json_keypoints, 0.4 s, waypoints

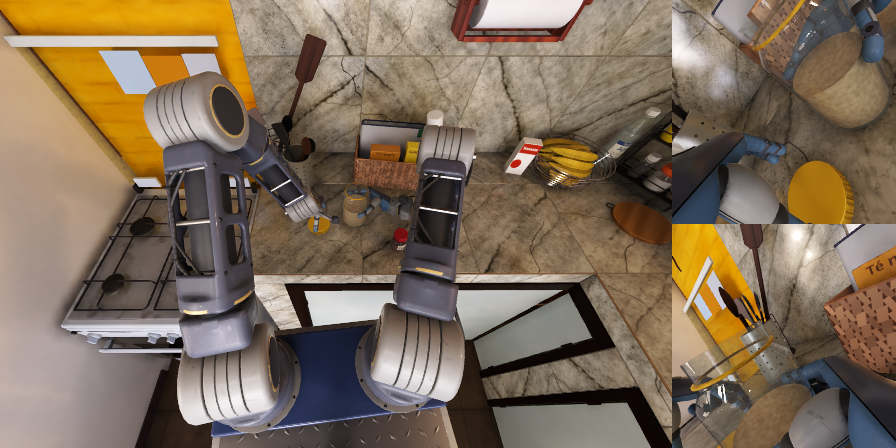R 684 -130 77, -17 97 -18, 98 17 1, 81, tips 13 -12 102, 17 85 105, 3 79 105, -10 80 102. L 661 -8 51, 0 0 -100, -97 26 0, 81, tips 13 11 103, 20 -89 104, 5 -90 105, -9 -34 55. Camera 135 -8 741, 58 -6 -81, -11 -99 0
{"right": {"points": [704.2, -245.9, 98.0, 634.4, -138.3, 76.3, 733.5, -120.9, 76.9], "thumb": [12.6, -12.0, 101.9], "index": [17.4, 85.4, 105.5], "middle": [3.4, 79.2, 105.4], "ring": [-10.3, 79.7, 101.9]}, "left": {"points": [660.6, -8.1, 170.8, 612.2, 5.3, 50.8, 709.4, -20.8, 50.9], "thumb": [12.6, 11.1, 103.0], "index": [20.4, -89.2, 104.2], "middle": [5.3, -90.0, 105.3], "ring": [-8.6, -34.0, 55.2]}}

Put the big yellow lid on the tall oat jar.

{"right": {"points": [704.5, -245.9, 98.4, 641.3, -137.2, 76.7, 726.9, -122.1, 76.9], "thumb": [12.4, -4.5, 103.4], "index": [17.3, 78.1, 107.6], "middle": [3.4, 72.4, 105.2], "ring": [-10.3, 76.0, 102.1]}, "left": {"points": [660.8, -8.5, 136.3, 614.2, 4.4, 16.3, 707.7, -20.8, 16.4], "thumb": [12.6, 6.1, 104.0], "index": [19.4, -81.2, 105.2], "middle": [5.2, -84.0, 105.3]}}
